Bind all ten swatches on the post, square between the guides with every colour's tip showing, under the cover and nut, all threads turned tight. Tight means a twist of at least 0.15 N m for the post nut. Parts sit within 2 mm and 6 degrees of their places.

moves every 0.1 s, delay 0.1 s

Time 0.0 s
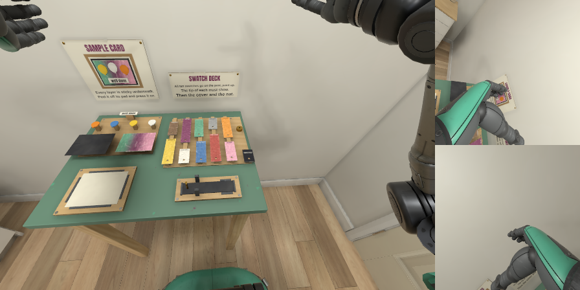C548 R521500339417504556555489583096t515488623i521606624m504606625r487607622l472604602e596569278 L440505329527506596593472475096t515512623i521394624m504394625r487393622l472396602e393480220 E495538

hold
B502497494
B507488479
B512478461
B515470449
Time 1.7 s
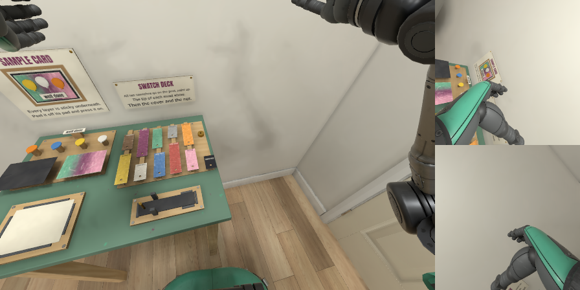C548 R521500339417504556555489583096t515488623i521606624m504606625r487607622l472604602e596570278 L440505329527506596593472475096t515512623i521394624m504394625r487393622l472396602e393480220 E495538

hold
E506502
E527508
E558518
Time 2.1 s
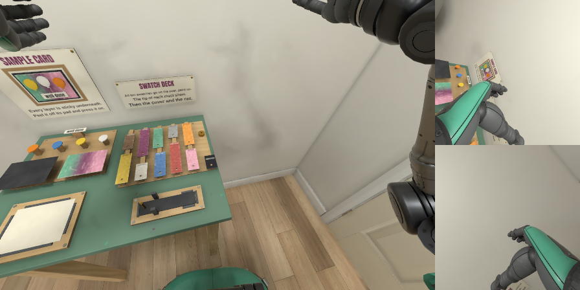C548 R522500339417504556556489582096t515488623i521606624m504606625r487607622l472604602e596569277 L441505329528506596593472474096t515512623i521394624m504394625r487393622l472396602e393480221 E496538

E586526
E598530
E586527
E557518
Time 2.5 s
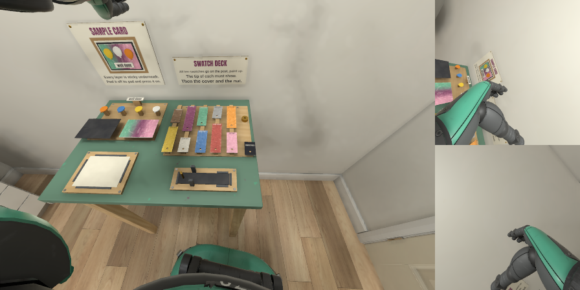C553 R556498328439504579579489561096t515488623i521606624m504606625r487607622l472604602e607568245 L475503344557506582580472447096t515512623i521394624m504394625r487393622l472396602e396478256 E514544

hold
hold
hold
hold
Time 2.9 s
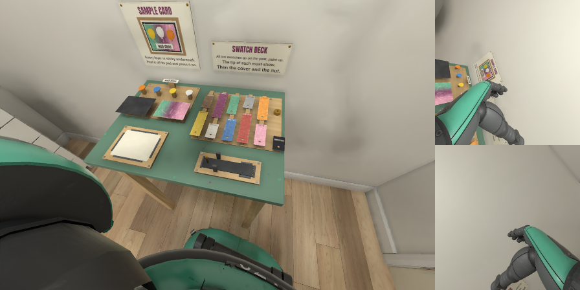C555 R569497319451504587587489549096t515488623i521606624m504606625r487607622l472604602e608567231 L492503347568506573571472436096t515512623i521394624m504394625r487393622l472396602e401477271 E523547

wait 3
Li499500500m500508500r500502501
Li497500500m500530494r500525500l501510505
Li495500500m501553474r501555484l504540505
Li495500500m502552453r502560458l507562484
